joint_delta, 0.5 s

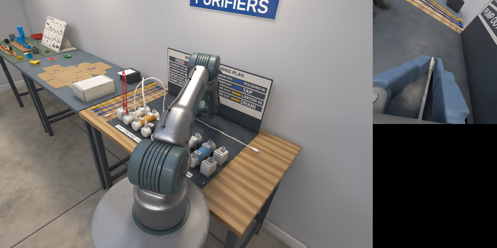R joints -39 66 79 94 48 28, 491 604 19, -14 84 -52, 94 27 20, 11. Torso joints 186. Base. Camera -139 -369 727, 46 68 -57, 84 -53 4

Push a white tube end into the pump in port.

R498449522440501526489 B500500500
